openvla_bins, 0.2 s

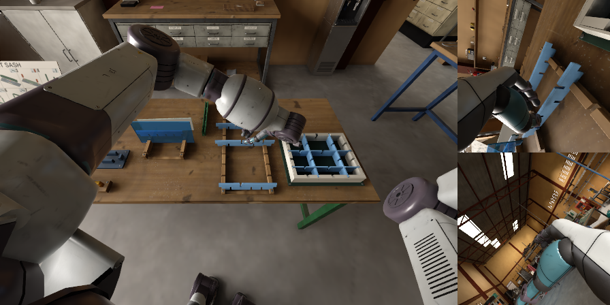R 645 -145 -80, 89 -43 12, 37 55 -75, 119, tips 21 -14 152, 30 130 154, 6 130 155. L 84 -68 781, -61 45 65, 1 82 -57, 16, tips 22 -40 153, 33 -76 154, 9 -76 154. Base. Head 24 55. Camera 1426, 0 -57 -82

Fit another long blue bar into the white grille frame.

128 128 128 128 128 128 255 128 128 128 128 128 128 128 128 128 128 134 136 128 128 128 31 128 126 128 128 130 128 128 130 128 128 128 128 128 128
